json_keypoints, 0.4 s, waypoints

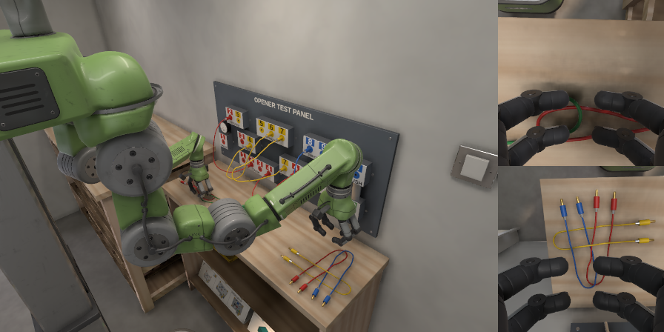R 504 -329 197, 0 0 -100, -1 100 0, 20, tips 18 -18 130, 18 18 130, -18 18 130, -18 -18 131. L 465 328 19, -6 0 -100, 0 100 0, 21, tips 18 19 131, 18 -18 130, -18 -18 131, -18 18 130. Base. Camera -50 -666 805, 54 67 -51, 76 -65 -6
{"right": {"points": [504.4, -329.2, 317.4, 504.4, -349.1, 197.3, 503.9, -308.7, 197.5], "thumb": [18.4, -18.0, 130.4], "index": [18.4, 18.4, 130.2], "middle": [-18.4, 18.4, 130.4], "ring": [-18.4, -18.0, 130.5]}, "left": {"points": [471.8, 328.5, 138.8, 465.0, 348.6, 19.0, 465.2, 307.6, 19.1], "thumb": [18.5, 18.8, 130.9], "index": [18.4, -18.3, 130.5], "middle": [-18.4, -18.2, 130.6], "ring": [-18.4, 18.4, 130.4]}, "base": [0.0, 0.0, 0.000]}

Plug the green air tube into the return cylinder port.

{"right": {"points": [504.3, -329.2, 317.6, 504.3, -348.9, 197.5, 503.8, -308.7, 197.7], "thumb": [18.4, -17.9, 130.4], "index": [18.4, 18.9, 130.4], "middle": [-18.4, 18.1, 130.3], "ring": [-18.4, -18.0, 130.3]}, "left": {"points": [475.2, 329.0, 118.7, 467.2, 349.3, -1.0, 467.4, 308.3, -1.0], "index": [18.4, -18.8, 130.2], "middle": [-18.4, -18.0, 130.5], "ring": [-18.4, 18.2, 130.3]}, "base": [0.2, 0.1, 0.000]}
